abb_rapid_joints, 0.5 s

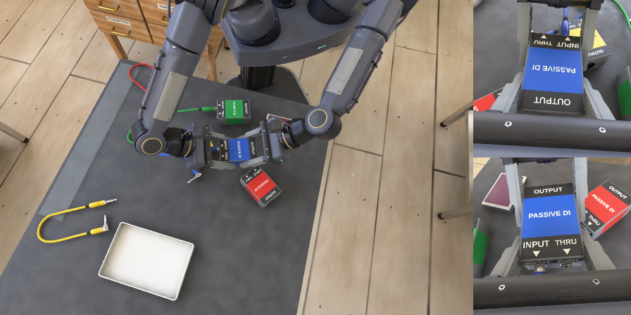R joints 19 46 -40 80 55 89 34, 464 -384 79, 21 76 -61, 97 -26 0, 65. L joints -35 80 5 49 38 49 87, 474 -345 80, -21 -77 -60, -97 26 0, 65. Torso joints 499. Camera 726 -466 766, -33 13 -93, 35 94 1
T_ROB_R: MoveAbsJ [19.3,45.7,-40.2,79.5,54.7,89.3,33.9], vmax, fine, tool0;
T_ROB_R: g_MoveTo 64.9;
T_ROB_L: MoveAbsJ [-34.9,80.2,5.1,49.3,38.5,48.7,87.3], vmax, fine, tool0;
T_ROB_L: g_MoveTo 64.9;
Set_torso [499.1];

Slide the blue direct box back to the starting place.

T_ROB_R: MoveAbsJ [19.3,45.6,-40.2,79.5,54.8,89.2,33.9], vmax, fine, tool0;
T_ROB_R: g_MoveTo 54.9;
T_ROB_L: MoveAbsJ [-35.0,80.4,5.0,49.1,38.5,48.8,87.4], vmax, fine, tool0;
T_ROB_L: g_MoveTo 81.9;
